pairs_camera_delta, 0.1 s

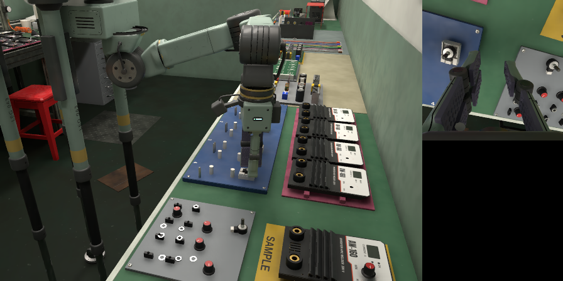R 86 49 733, 0 89 45, -1 45 -89, 30. Base. Camera 1264, 0 -89 -45

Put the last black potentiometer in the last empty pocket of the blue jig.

position x=-13 y=+24 z=-48 rotation rx=-0.5 ry=+2.3 rz=+0.9 | base forward=+0 left=+0 turn_left=+0.0
